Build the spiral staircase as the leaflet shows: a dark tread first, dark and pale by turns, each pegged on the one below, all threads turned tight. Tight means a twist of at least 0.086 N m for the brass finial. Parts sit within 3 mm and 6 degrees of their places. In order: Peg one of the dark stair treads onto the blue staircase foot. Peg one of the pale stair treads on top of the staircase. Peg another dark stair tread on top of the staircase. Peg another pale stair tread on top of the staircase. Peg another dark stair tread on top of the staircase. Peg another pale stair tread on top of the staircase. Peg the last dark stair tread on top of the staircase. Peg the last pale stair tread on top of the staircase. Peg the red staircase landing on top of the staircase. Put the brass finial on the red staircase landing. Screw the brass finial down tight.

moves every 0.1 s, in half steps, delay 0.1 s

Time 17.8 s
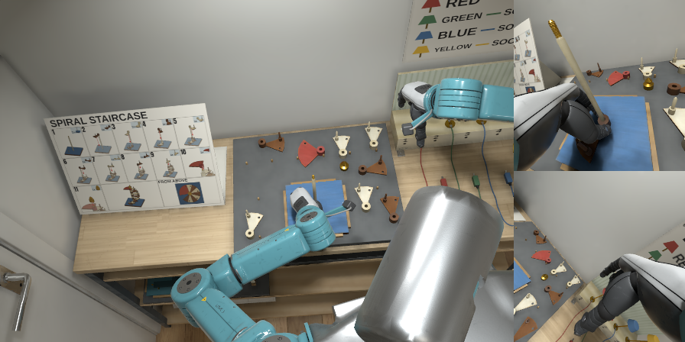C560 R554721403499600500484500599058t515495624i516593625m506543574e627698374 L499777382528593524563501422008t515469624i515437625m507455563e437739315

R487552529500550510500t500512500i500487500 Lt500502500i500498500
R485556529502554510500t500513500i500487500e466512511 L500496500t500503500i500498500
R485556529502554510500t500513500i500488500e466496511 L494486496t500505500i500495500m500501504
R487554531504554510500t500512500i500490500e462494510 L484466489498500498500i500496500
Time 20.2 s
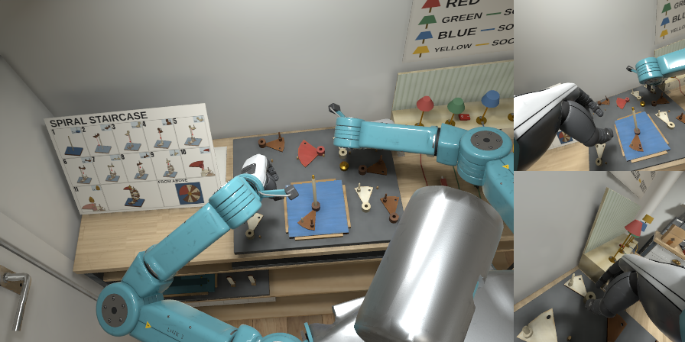C560 R542775426492596528596500527016t515525624i515568625m506543574e585718374 L481718367533594508524500403017t515475624i515431626m507456574e415706304

R500526500
hold
R500504500
hold
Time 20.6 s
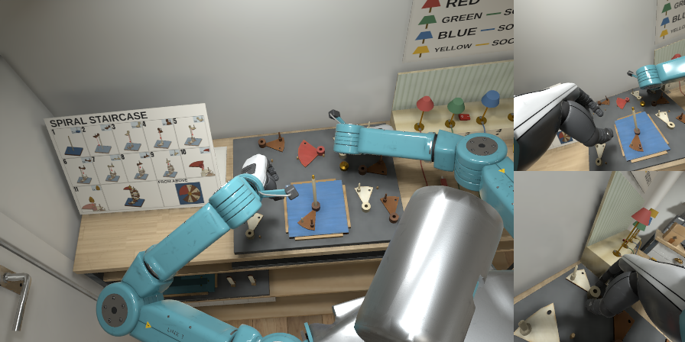C560 R542780427492596528596500527016t515525624i515568625m506543574e584720373 L481718367533594508524500403017t515475624i515431626m507456574e415706304

hold
Rt500505500i500495500
hold
Rt500505500i500494500
Rt500505500i501494500
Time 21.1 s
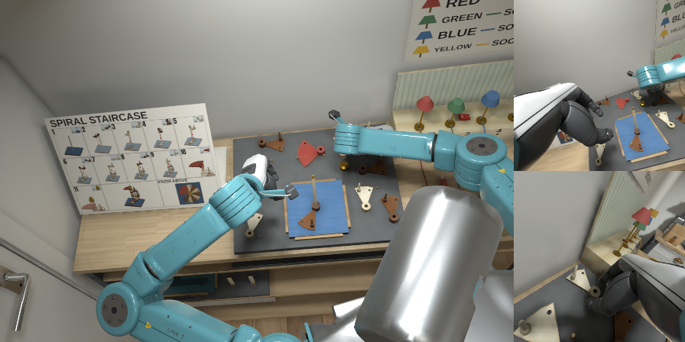C560 R542780427492596528596500527009t515529624i515564626m506543574e584720373 L481718367533594508524500403017t515475624i515431626m507456574e415706304

Rt500504500i501494500
Rt500502499i501497499
Rt500507498i501491497m500500499
Rt501514496i502486495m500500497
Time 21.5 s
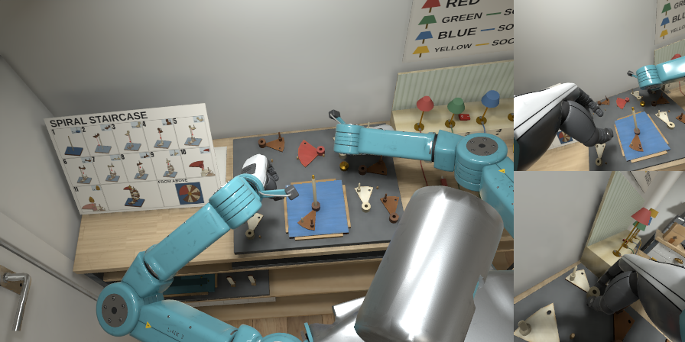C560 R542780426492596528596500527008t515530625i516562626m506543574e584720373 L481718367533594508524500403017t515475624i515431626m507456574e415706304

R500486500t501516495i502485495e502486506
R500460500t502517495i503485495m500500497
R496438496500488500500m500500497
R487428487500468500500m500500497
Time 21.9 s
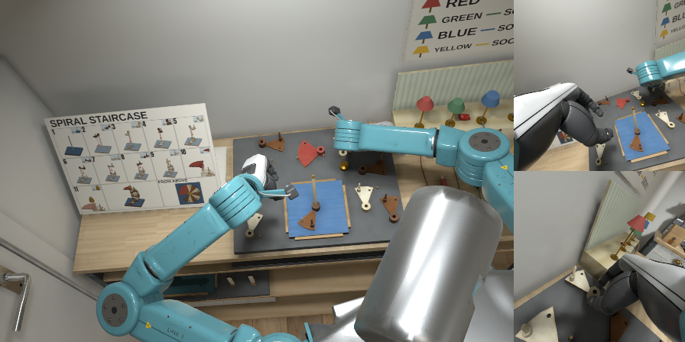C560 R542774426492596528596500528006t515531624i516561625m506543571e585717374 L481718367533594508524500403017t515475624i515431626m507456574e415706304

R481428479500452500500m500500497
R477438475500442500500e551460514
R473448473500438500500m500500497e550460510
R473452471500436500500
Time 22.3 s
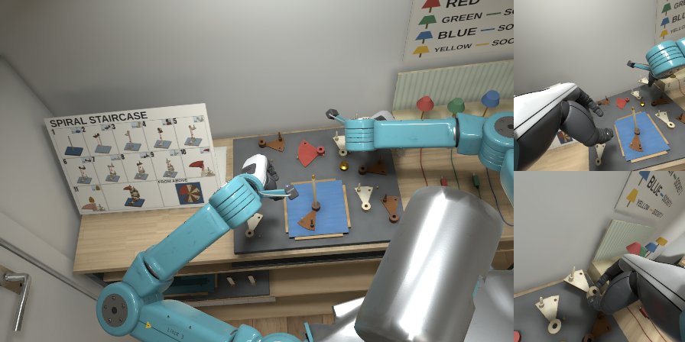C560 R537759421481595523575500566006t515531624i517561626m506544567e597707378 L481718367533594508524500403017t515475624i515431626m507456574e415706304

R473454471500434500500
R473456473498434500500m500501497
R473458473498434500500e546470498
R471460473500434500500e544472496
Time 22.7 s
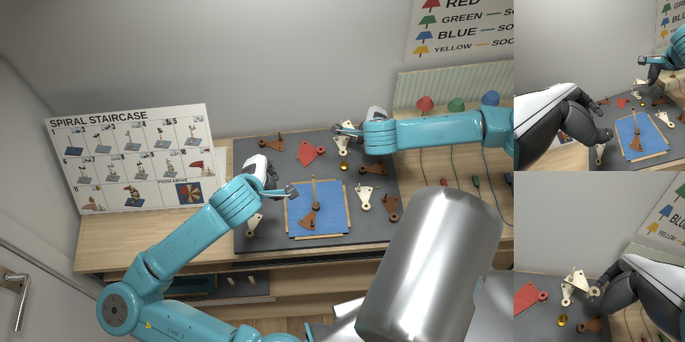C560 R530749414473596510535500594007t515531624i517561626m506544564e607701378 L481718367533594508524500403017t515475624i515431626m507456574e415706304

R471460473500432500500e540476496
R471462473498432500500e536482496
R471462473498434500500t503516495e532484495
R469460473500434502500e522484495
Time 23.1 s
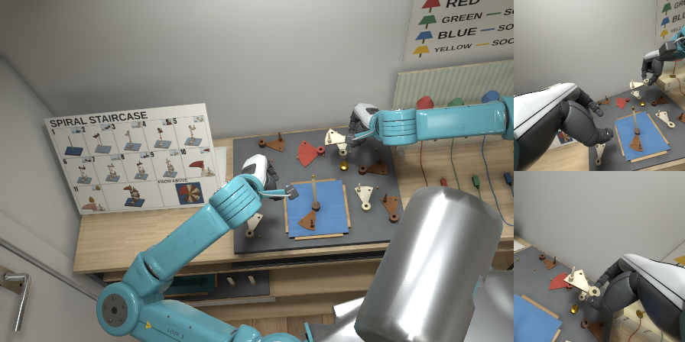C560 R524741408472596496486500599007t515531624i517561626m507545563e614697377 L481718368533594508524500403017t515475624i515431626m507456574e415706304

R469462471500432502500e512486497
R469466473498432500500e504490500
R469466473498432500500e496492500
R469466471500432500500
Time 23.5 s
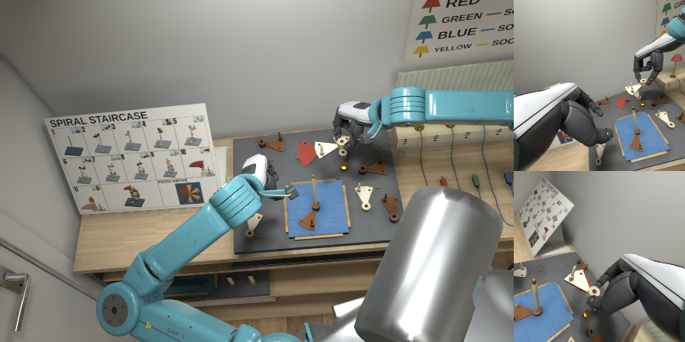C560 R517733401477596482440500580007t516531624i517561626m507545563e615694377 L481718368533594508524500403017t515475624i515431626m507456574e415706304

R469468471500432502500
R467474471500430500500
R465476471500430500500
R465480467500430500500
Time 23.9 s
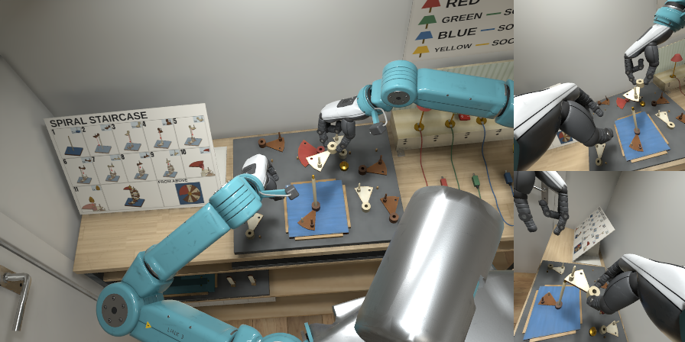C560 R512727395487596474411500546007t516531624i517561626m507545563e610694378 L481719367533594508524500403017t515475624i515431626m507456574e415706304

R467486465500430500500
R467496467500430500500
R467506467500430500500t504516495
R467518467500432500500
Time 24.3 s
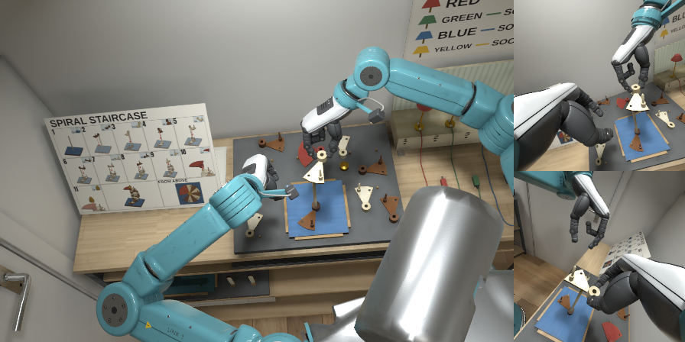C560 R504726387503596471401500489007t516531624i517561626m507545563e589697378 L481718367533594508524500403017t515475624i515431626m507456574e415706304

R473526471500444500500
R481530481502462500500
R490526490502480500500
R496514496500492500500
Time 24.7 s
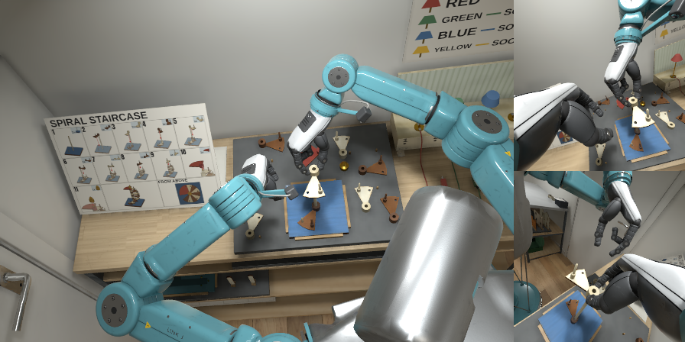C560 R500731383512596473408500461007t519531624i517561626m507545563e577698375 L481718367533594508524500403017t515475624i515431626m507456574e415706304

Rt500516495
hold
hold
R498504504500494504500
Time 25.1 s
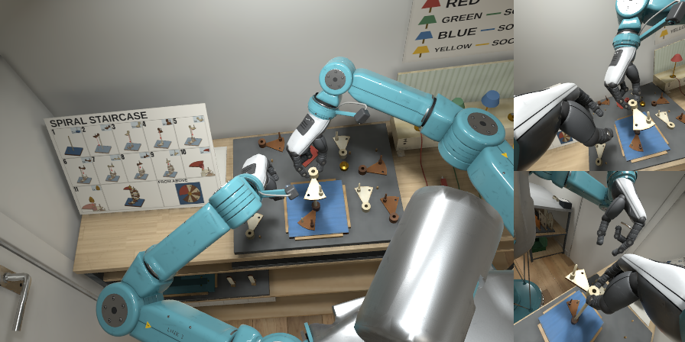C560 R500732383512596473409500459007t518531624i517561626m507545563e575699374 L481718367533594508524500403017t515475624i515431626m507456574e415706304

R498510506498488508500
R498508504498490506500
R498504502
R500508500
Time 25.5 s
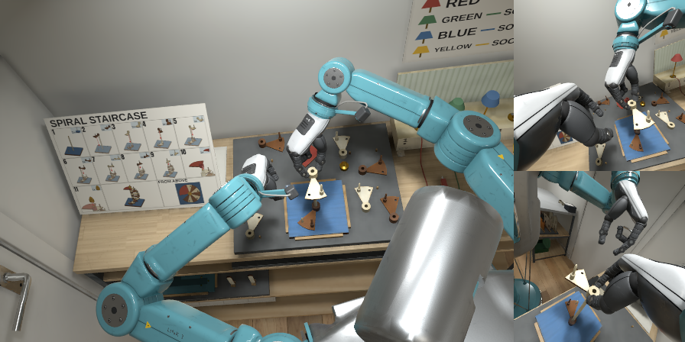C560 R499733384510596473412496453007t518531624i517561626m507545563e573700374 L481718367533594508524500403017t515475624i515431626m507456574e415706304

R500514500
R500518500e502502502
R500520500
R500526500
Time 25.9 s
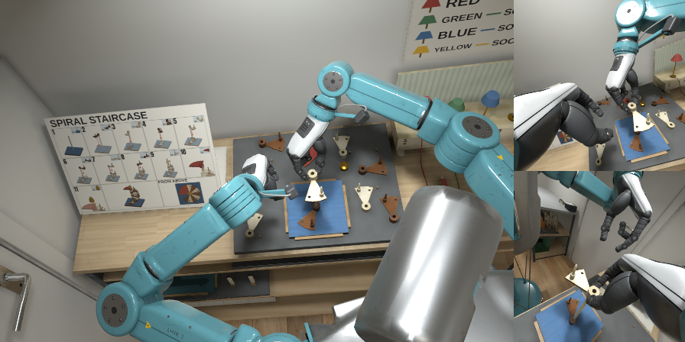C560 R499736384510596473412496453007t518531624i517561626m507545563e573701374 L481718367533594508524500403017t515475624i515431626m507456574e415706304

R500538500
R500558502
R500574502
R500582500
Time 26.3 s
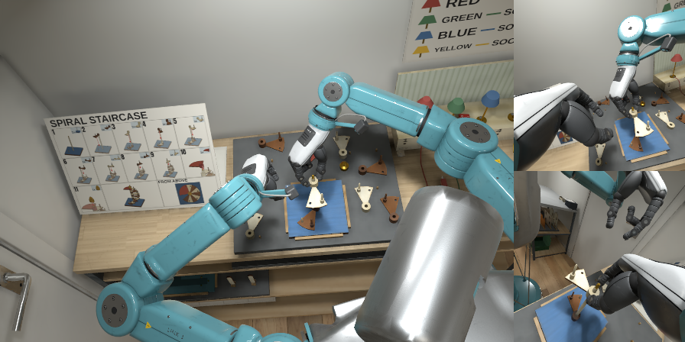C560 R499746384510596473412496453007t518531624i517561626m507545563e574705373 L481718367533594508524500403017t515475624i515431626m507456574e415706304

R498582500e494530492
R498570500e492518494
R500552500e494516496
R500530498
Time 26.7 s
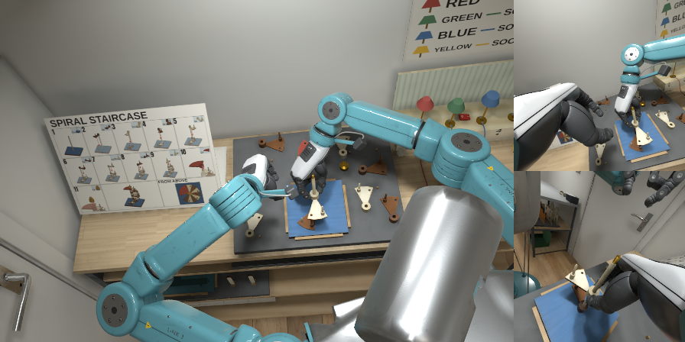C560 R499763383510596473412496453007t518531624i517561626m507545563e572713372 L481718367533594508524500403017t515475624i515431626m507456574e415706304

hold
hold
hold
R500502500
R500504500500504500500
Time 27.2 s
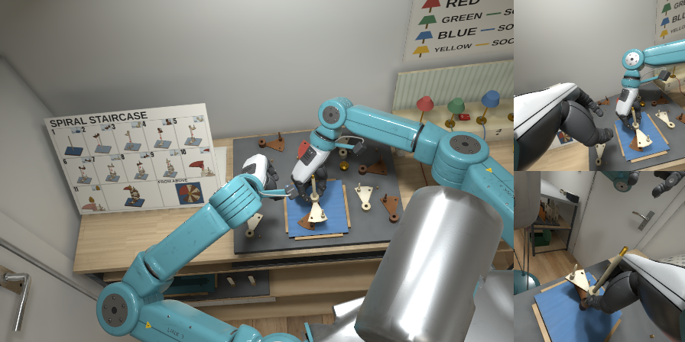C560 R499765383510596473412496453007t518531624i517561626m507545563e572714371 L481718367533594508524500403017t515475624i515431626m507456574e415706304

R500506498500506500500
R500510498
R500510500500508500500
R502508500500518500500
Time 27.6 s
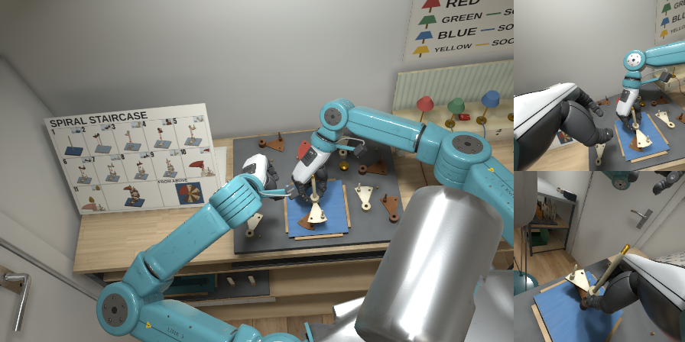C560 R499766383510596473410496456007t517531624i517561626m507545563e574715372 L481718367533594508524500403017t515475624i515431626m507456574e415706304

R502508500498518500500
R502510500498510500500
R500510500500500500500
R498512500500496500500
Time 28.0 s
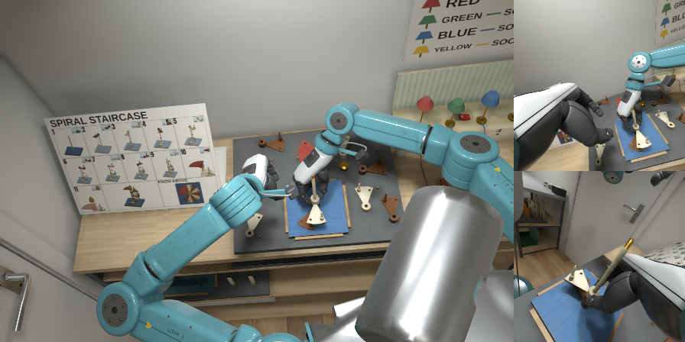C560 R500768383507596471406496465006t516531624i517561626m507545563e578717373 L481718367533594508524500403017t515475624i515431626m507456574e415706304

R498512500500492500500
R500510500500492500500
R500510500500492500500
R498510500500490500500
